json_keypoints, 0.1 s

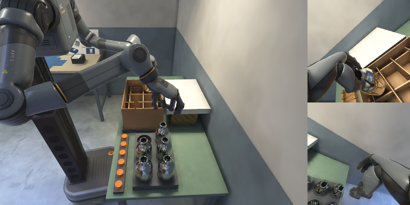R 478 -403 446, -1 0 -100, 90 -44 0, 62, tips 17 8 123, 27 86 125, 6 86 124, -13 40 67. L 524 162 318, 0 3 -100, -99 15 1, 31, tips 16 -22 124, 26 -69 125, 6 -70 125, -14 -43 56. Base. Camera 332 -850 832, 17 77 -61, 98 -21 1
{"right": {"points": [479.0, -402.8, 565.9, 441.6, -385.6, 446.0, 515.1, -421.1, 445.7], "thumb": [17.0, 7.8, 123.2], "index": [27.1, 86.0, 124.7], "middle": [5.6, 85.9, 124.4], "ring": [-13.1, 40.4, 66.5]}, "left": {"points": [524.1, 158.1, 438.1, 498.4, 165.7, 318.4, 548.7, 158.2, 318.0], "thumb": [16.3, -21.8, 123.5], "index": [25.5, -68.8, 124.6], "middle": [5.6, -69.6, 124.8], "ring": [-13.5, -42.6, 56.1]}, "base": [0.0, 0.0, 0.000]}

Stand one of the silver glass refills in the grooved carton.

{"right": {"points": [478.5, -402.9, 566.0, 441.1, -385.7, 446.1, 514.6, -421.2, 445.8], "thumb": [17.1, 7.7, 123.1], "index": [27.0, 86.1, 124.7], "middle": [5.6, 85.9, 124.2], "ring": [-13.1, 40.4, 66.6]}, "left": {"points": [523.6, 158.0, 401.5, 505.8, 164.5, 281.7, 541.4, 159.1, 281.5], "thumb": [18.6, -43.8, 117.6], "index": [24.5, -58.4, 121.7], "middle": [5.6, -58.0, 120.7], "ring": [-13.4, -42.0, 56.6]}, "base": [-0.2, 0.0, 0.000]}
